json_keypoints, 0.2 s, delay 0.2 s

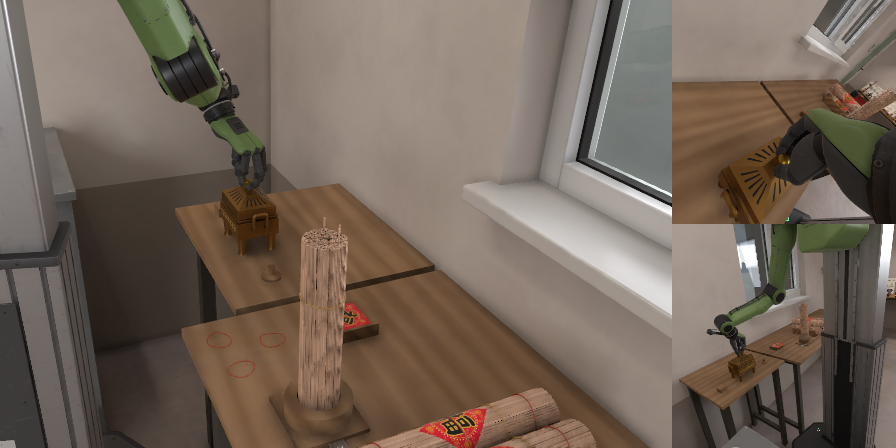R 261 -424 140, -1 0 -100, -75 -67 0, 12, tips 14 34 125, 23 61 125, 6 61 125, -10 43 55. Base. Camera -1026 -338 691, 87 -19 -45, -19 -98 4
{"arm": {"points": [262.5, -424.3, 260.4, 273.3, -413.5, 140.3, 249.7, -434.6, 140.5], "thumb": [14.4, 34.1, 124.5], "index": [22.9, 60.7, 125.2], "middle": [5.8, 60.8, 125.2], "ring": [-10.0, 43.0, 55.2]}, "base": [0.0, 0.0, 0.000]}

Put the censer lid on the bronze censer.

{"arm": {"points": [262.1, -423.8, 257.6, 268.8, -416.5, 137.6, 253.5, -430.1, 137.7], "thumb": [16.0, 53.1, 118.1], "index": [21.6, 50.0, 121.5], "middle": [5.7, 52.6, 121.9], "ring": [-10.0, 42.6, 55.6]}}
